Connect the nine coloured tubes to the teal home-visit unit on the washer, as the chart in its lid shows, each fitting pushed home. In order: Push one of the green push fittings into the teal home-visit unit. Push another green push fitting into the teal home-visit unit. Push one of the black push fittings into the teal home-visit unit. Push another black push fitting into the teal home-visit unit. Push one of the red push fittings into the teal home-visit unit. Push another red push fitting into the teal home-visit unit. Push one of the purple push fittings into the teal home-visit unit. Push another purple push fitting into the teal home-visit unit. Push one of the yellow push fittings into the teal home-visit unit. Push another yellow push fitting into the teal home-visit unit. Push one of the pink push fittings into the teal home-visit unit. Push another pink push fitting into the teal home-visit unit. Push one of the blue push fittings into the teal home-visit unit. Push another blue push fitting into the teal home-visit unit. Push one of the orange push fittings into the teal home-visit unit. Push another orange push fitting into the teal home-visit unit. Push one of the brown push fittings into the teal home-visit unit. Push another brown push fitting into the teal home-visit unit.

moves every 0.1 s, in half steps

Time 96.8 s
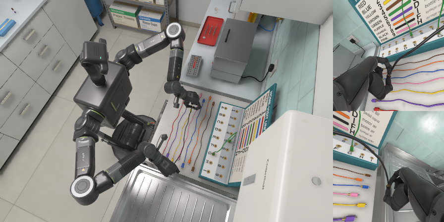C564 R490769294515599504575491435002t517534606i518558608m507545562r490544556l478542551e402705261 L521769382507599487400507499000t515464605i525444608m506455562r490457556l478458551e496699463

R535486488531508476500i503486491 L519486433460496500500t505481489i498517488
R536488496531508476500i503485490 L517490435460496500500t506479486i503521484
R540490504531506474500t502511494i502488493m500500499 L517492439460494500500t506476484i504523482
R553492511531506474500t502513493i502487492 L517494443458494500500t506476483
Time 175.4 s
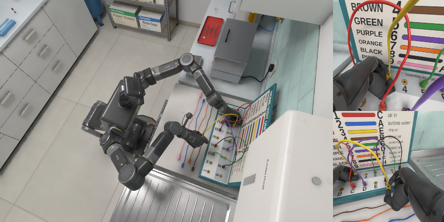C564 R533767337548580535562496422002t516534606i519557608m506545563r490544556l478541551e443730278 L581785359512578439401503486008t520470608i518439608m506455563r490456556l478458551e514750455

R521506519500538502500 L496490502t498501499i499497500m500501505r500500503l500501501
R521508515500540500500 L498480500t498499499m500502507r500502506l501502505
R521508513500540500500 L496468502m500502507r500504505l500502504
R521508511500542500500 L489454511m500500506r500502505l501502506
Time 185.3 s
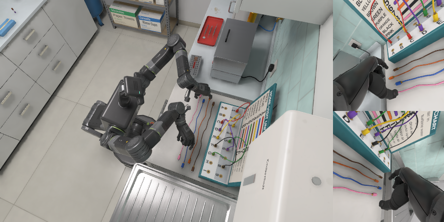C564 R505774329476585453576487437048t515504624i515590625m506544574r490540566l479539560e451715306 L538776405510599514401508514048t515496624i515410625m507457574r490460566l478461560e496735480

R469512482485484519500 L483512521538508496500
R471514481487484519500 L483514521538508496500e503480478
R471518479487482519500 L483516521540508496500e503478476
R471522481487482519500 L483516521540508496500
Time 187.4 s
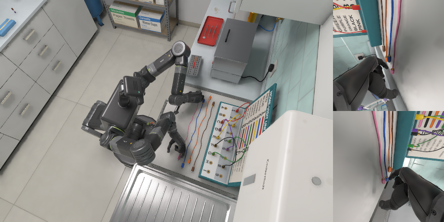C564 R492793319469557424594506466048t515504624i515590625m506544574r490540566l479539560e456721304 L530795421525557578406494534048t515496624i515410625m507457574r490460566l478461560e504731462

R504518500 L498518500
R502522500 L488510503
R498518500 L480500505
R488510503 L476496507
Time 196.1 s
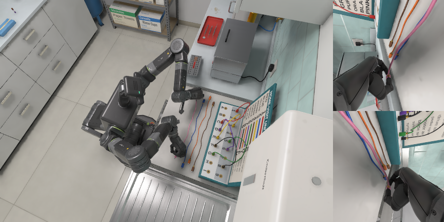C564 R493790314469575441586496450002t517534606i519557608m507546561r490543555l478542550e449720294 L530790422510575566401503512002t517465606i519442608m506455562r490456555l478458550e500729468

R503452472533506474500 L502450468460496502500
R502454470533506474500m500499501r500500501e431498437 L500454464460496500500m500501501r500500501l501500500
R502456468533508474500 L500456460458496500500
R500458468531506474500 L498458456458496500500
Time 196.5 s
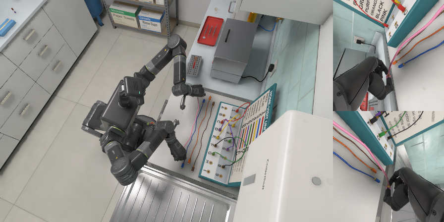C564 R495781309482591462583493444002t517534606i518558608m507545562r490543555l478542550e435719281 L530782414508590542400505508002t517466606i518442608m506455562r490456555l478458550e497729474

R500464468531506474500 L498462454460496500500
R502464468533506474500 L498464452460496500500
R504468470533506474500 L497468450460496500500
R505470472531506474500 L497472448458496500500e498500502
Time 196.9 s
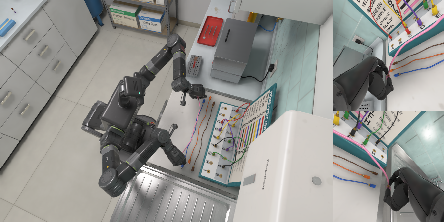C564 R496775304498599483579492439002t517534606i518558608m507545562r490543556l478542550e422725270 L530775403507599515400506503002t517466606i518442608m506455562r490456556l478458550e496730476

R505474474531506474500e458552452 L495474446458496500500
R505476478531506474500 L495474446458496500500
R505482482531506474500 L495480446460496502500
R507480488533506472500 L495482446460496502500
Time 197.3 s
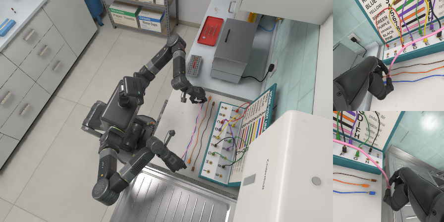C564 R498770300515599505575491434002t517534606i519558608m507545562r490543556l478542550e413734261 L529770390506599487400506499002t517466606i518442608m506455562r490456556l478458550e496731476

R508484494533506474500 L493484448460496500500
R508488500531506474500 L493488448460496500500
R510492507531506474500 L493490450458496500500
R513492515531506474500 L494494452458496500500
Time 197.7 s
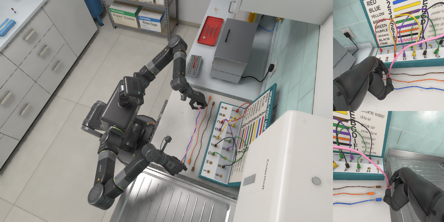C564 R501767300534591525570493429002t517534606i519558608m507545562r490543556l478542550e407742257 L528767378507591460400505494002t517466606i518442608m506455562r490456556l478458550e499733476

R511496521529506479500 L494496460464496500500e508514500
R509496522523504481500 L494498468470496500500e506510500
R505498514513502489500 L495498482482498501500
L496498494492500500500
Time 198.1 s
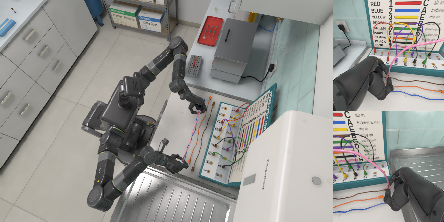C564 R504767304545581538568496426002t517534606i519558608m507545562r490543556l478542550e405745255 L527767371508581442400503491002t517466606i518442608m506455562r490456556l478458550e500736475

hold
R498498502
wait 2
L500500502
R500498504 L500502504
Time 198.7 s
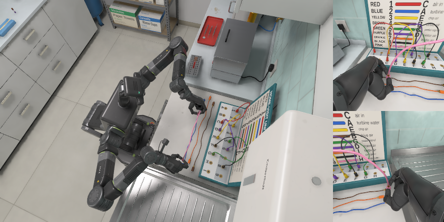C564 R504767304545581538568497426002t517534606i519558608m507545562r490543556l478542550e405745255 L527766371508581441400503491002t517466606i518442608m506455562r490456556l478458550e500736476

hold
hold
hold
B500499500
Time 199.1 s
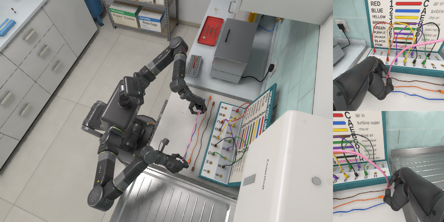C564 R504767305545581538568497426002t517534606i519558608m507545562r490543556l478542550e405745255 L528767371508581441400503491002t517466606i518442608m506455562r490456556l478458550e500736476

Rt500511494l501500501 B500491500
B501476500
R498500494 B502460500
L495496488 B503450500
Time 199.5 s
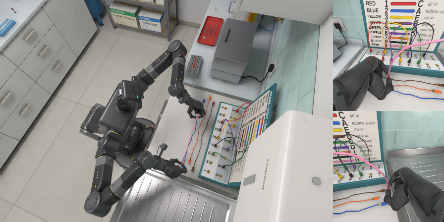C564 R501766295545581538568497426002t516534606i519558608m507545562r490543556l478542551e402745247 L524767361507580441400503491002t517466606i518442608m506455562r490456556l478458550e497736468

B502449500
B502456501
B501470501
Lt500489494l500500501
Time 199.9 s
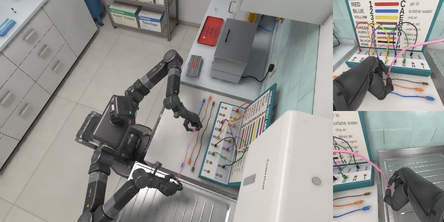C564 R496767278545580539568497426002t516534606i519558608m507545562r490543556l478542551e398745230 L519767344508581442400503491002t517466606i518442608m506455562r490456556l478458550e492736451

hold
hold
hold
hold
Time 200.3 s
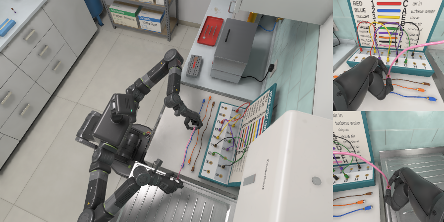C564 R496767280545581538568497427002t516534606i519558608m507545562r490543556l478542551e398745230 L520767347508581441400503491002t517465606i518442608m506455562r490456556l477458551e492736451

hold
hold
hold
hold
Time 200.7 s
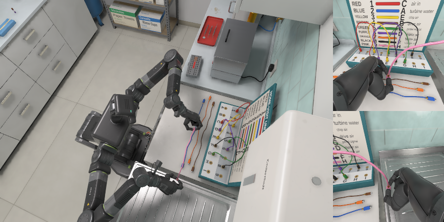C564 R496767279545581538568497426002t516534606i519558608m507545562r490543556l478542551e397745230 L520767346508581441400503491002t517465606i518442608m506455562r490456556l477458551e492736451

hold
R500498502 L498498500
R514496503 L500498494
R532492506 L501496488
R551492509 L503496482
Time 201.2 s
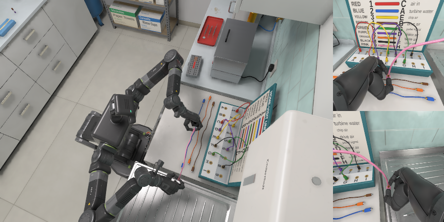C564 R499766280545581538568497426002t516534606i519558608m507545562r490543556l478542551e400744231 L520767345508581442400503491002t517465606i518442608m506455562r490456556l477458551e492736450

R563492511 L503496478
R577494514 L503496472
R589496514e574480528 L504494468
R597500515t502514492i503486491e580480536 L506494466
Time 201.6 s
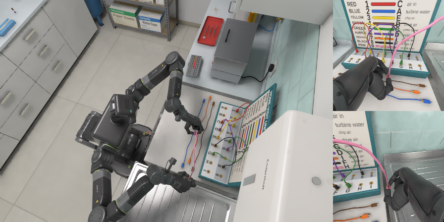C564 R515766282545581538568497427002t516534606i519558608m507545562r490543556l478542551e413741235 L521766339508581442400503491002t517465606i518442608m506455562r490456556l477458551e494734444

R603504515t502516490i503484489 L508496464498500498500
R603512515t503519489i504482488 L508498464
R601520513500502498500t503521487i504480486 L508496464
R595524511t503523485i504478484 L508496464
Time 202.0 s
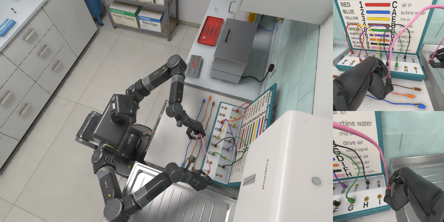C564 R536768285545581538568497427002t516535606i519557608m507545562r490543556l478542551e430740243 L523766331508580441400503491002t517465606i518442608m506455562r490456556l477458551e497733436

R585526510t504524483i505477482 L510498467
R570526506 L511498473e505494472
R556526505 L509498480
R540520504 L507498486
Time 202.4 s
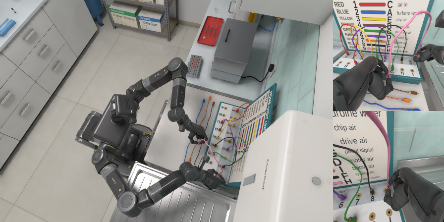C564 R551774286545581538567497426002t516535606i519557608m507545562r490543556l478542551e442743251 L526766325508580441400503491002t517465606i518442608m506455562r490456556l477458551e498732431

R530514502 L506500492
R516506501t503520486i504480485 L502500496
Rt502516490i503484489m500501499r499501498l500501499
Rt501512493i502487492 L498498500
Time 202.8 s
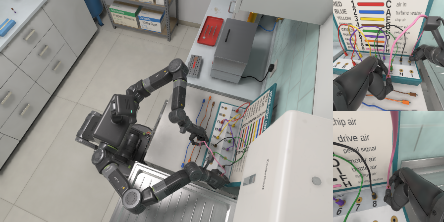C564 R556777287545581538567497426002t516535606i519557608m507545562r490544555l478542550e445745253 L527766324508580441400503491002t517465606i518442608m506455562r490456556l477458551e498732429

Rt501511494i502488493r500500499
Rm500500501r500499500l500499501
hold
hold
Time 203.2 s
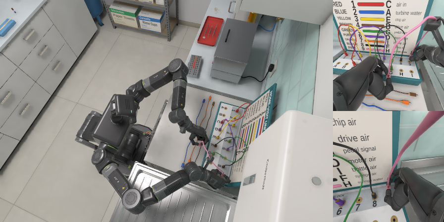C564 R556776287546580538567497426002t515535606i522557608m507546562r490543555l478542550e445745253 L527766324508580441400503491002t517465606i518442608m506455562r490456556l477458551e498732429

hold
hold
hold
R496506498498500500500
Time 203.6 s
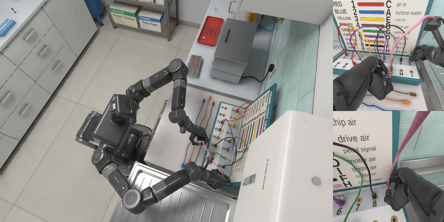C564 R556776287546580538567497426002t515535606i522557608m507546562r490543555l477542550e445745253 L527766324508580441400503491002t517465606i518442608m506455562r490456556l477458551e498732429

R496514496
R496520496t504511494m500499500r500500501
R496516500e504502502
R498512500
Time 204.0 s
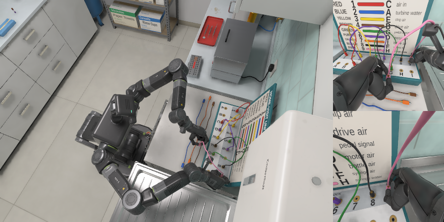C564 R555780286545581537567496426001t517535606i522557608m507545562r490543556l478542551e445746252 L527766324508580441400503491002t517465606i518442608m506455562r490456556l477458551e498732429

R498508502
R498510500
R498508500
R498506500
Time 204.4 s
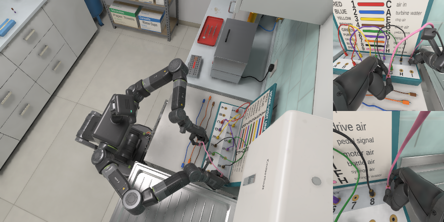C564 R555782286546581537567496426001t518534606i522557608m507545562r490543556l478542551e445746252 L527766324508580441400503491002t517465606i518442608m506455562r490456556l477458551e498732429

R498508500t502513493i499488492
R498510500t502515491i500486490
R498510500500500502500t503518490i501484488
Rt503520488i504481487 L498498500
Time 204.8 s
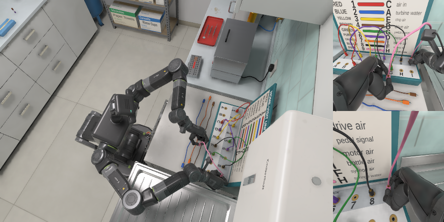C564 R555783286546581537567496426002t519534606i518557608m507545562r490543556l478542551e445746252 L527766324508580441400503491002t517465606i518442608m506455562r490456556l477458551e498732429

Rt502522486i505480485
Rt502524484i505478483
hold
hold
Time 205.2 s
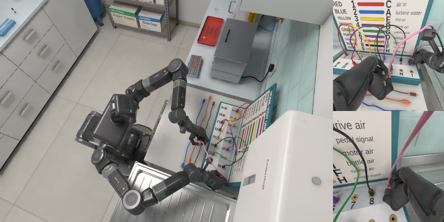C564 R555783286546581537567496426002t519534606i519557608m507545562r490543556l478542551e445747252 L526766324508580441400503491002t517465606i518442608m506455562r490456556l477458551e498732429

hold
R498512502
R498516502
R498520502
